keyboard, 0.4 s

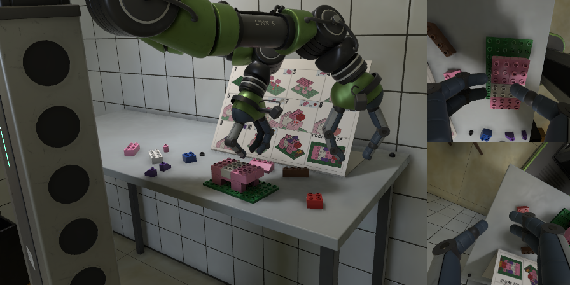R 254 265 710, 1 100 0, -99 1 15, 33, tips 0 -26 146, 12 24 147, -12 24 147. L 67 319 864, -1 100 0, -72 -1 -69, 30, tips 0 24 129, 12 -23 131, -12 -23 130. Base. Camera 1138, -2 31 95, 100 6 0

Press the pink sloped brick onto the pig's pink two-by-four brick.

L> r5
